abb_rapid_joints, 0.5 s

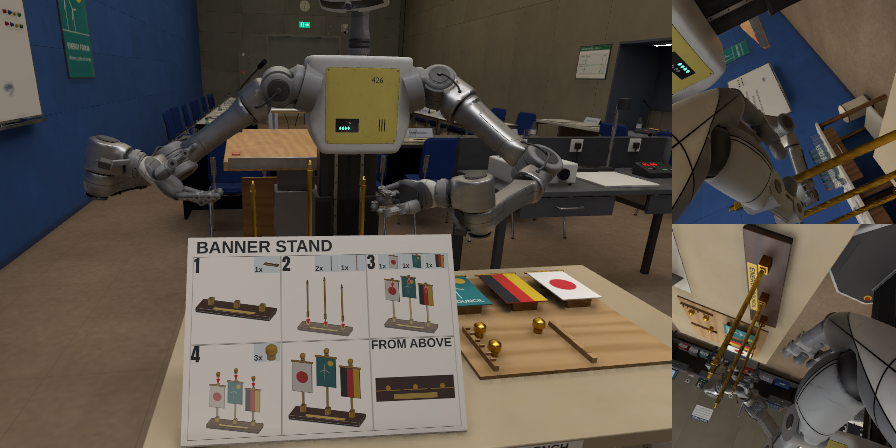R joints -10 53 20 88 -53 100 -76, 407 -427 293, 23 91 33, -10 36 -93, 104, tips 9 -10 133, 25 112 135, 7 113 135, -11 113 131. L joints 44 41 -63 93 -38 64 3, 469 -38 211, 12 -96 -23, 99 13 -2, 10, tips 17 -32 122, 18 -70 124, 7 -47 80, -11 -43 71. Torso joints 788. Base. Camera 1481 -293 509, -94 15 -31, 15 99 2
T_ROB_R: MoveAbsJ [-9.9,52.8,20.2,88.4,-53.0,100.3,-76.4], vmax, fine, tool0;
T_ROB_R: g_MoveTo 103.7;
T_ROB_R: Set_thumb [8.8,-10.0,133.1];
T_ROB_R: Set_index [24.9,112.3,134.9];
T_ROB_R: Set_middle [6.5,112.7,135.3];
T_ROB_R: Set_ring [-11.4,113.1,131.3];
T_ROB_L: MoveAbsJ [43.8,41.3,-62.7,92.5,-38.2,63.5,3.3], vmax, fine, tool0;
T_ROB_L: g_MoveTo 10.2;
T_ROB_L: Set_thumb [16.7,-32.0,121.7];
T_ROB_L: Set_index [18.1,-69.8,123.8];
T_ROB_L: Set_middle [6.8,-47.0,80.2];
T_ROB_L: Set_ring [-10.6,-43.3,71.0];
Set_torso [787.6];
Set_base [0.0,0.0,0.0];

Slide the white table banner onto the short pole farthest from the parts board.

T_ROB_R: MoveAbsJ [-9.8,52.8,20.2,88.3,-53.0,100.3,-76.4], vmax, fine, tool0;
T_ROB_L: MoveAbsJ [43.0,44.0,-61.6,94.2,-37.5,64.9,3.2], vmax, fine, tool0;
T_ROB_L: Set_thumb [17.0,-31.9,121.6];
T_ROB_L: Set_index [17.7,-69.7,123.8];
T_ROB_L: Set_middle [6.8,-47.2,80.4];
T_ROB_L: Set_ring [-10.7,-43.7,70.7];
